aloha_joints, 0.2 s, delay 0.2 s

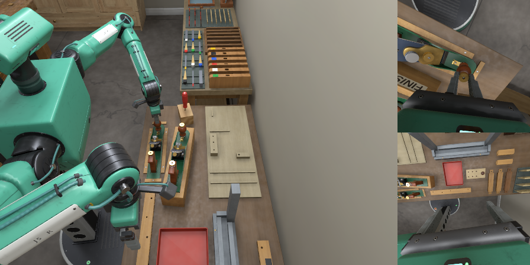R joints 13 118 10 118 126 -96 29, 376 -438 523, 0 0 -100, 0 -100 0, 110. L joints 86 65 -121 131 65 -66 -99, 378 294 95, 0 1 -100, -16 99 1, 23. Torso joints 686. Base. Camera 497 -705 1116, 7 65 -76, 99 -12 -1
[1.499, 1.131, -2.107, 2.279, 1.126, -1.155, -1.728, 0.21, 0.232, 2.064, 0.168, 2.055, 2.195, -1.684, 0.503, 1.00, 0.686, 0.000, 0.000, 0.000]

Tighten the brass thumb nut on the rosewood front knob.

[1.522, 1.124, -2.138, 2.280, 1.124, -1.142, -2.143, 0.00, 0.232, 2.064, 0.168, 2.055, 2.196, -1.684, 0.503, 1.00, 0.686, 0.000, 0.000, 0.000]
